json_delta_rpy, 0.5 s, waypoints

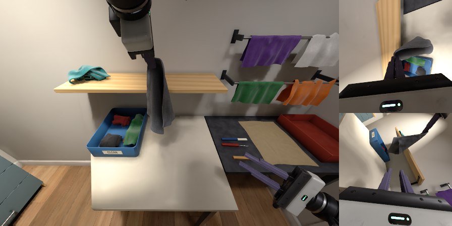R 378 -279 185, 68 74 0, 36 -34 87, 29. L 527 55 485, 70 -3 -71, -71 -11 -69, 3. Base. Head 0 38. Camera 156 0 576, 79 0 -61, 0 -100 0

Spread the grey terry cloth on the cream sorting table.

{"right": {"position": {"x": -0.2, "y": 0.1, "z": 0.0}}, "left": {"position": {"x": -3.2, "y": 1.7, "z": -1.2}, "rotation": {"roll": -15.2, "pitch": 3.2, "yaw": 14.0}, "grip": 0.01}}
